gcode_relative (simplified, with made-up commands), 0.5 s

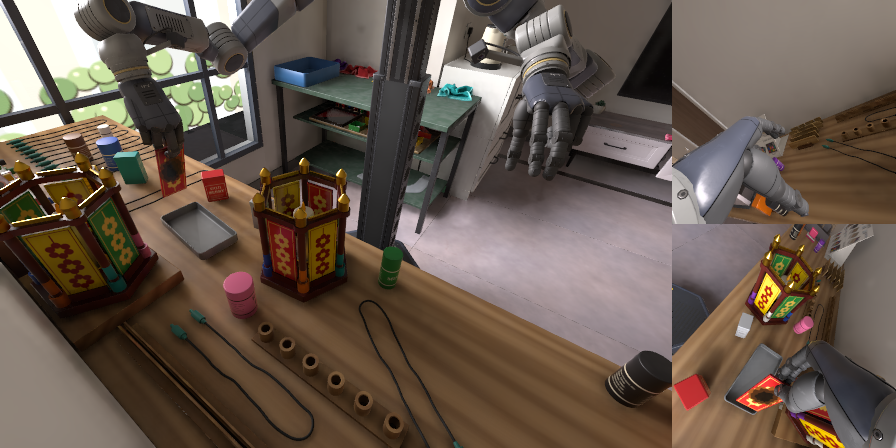R 578 -264 996, -6 -25 -97, 24 94 -26, 0, tips 15 39 123, 24 50 125, 6 51 125, -10 43 56, -22 42 51. L 457 373 1089, 41 11 -91, -87 -24 -42, 96, tips 15 13 123, 24 -106 124, 7 -106 125, -10 -40 66, -21 -39 60. Base. Camera 954 311 1307, -69 -34 -64, -47 88 4

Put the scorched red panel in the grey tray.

T1 G91 G1 X-2.3 Y-8.4 Z-70.8
T2 G91 G1 X0.0 Y0.0 Z0.0 A0.0 B0.0 C0.0 S95.5
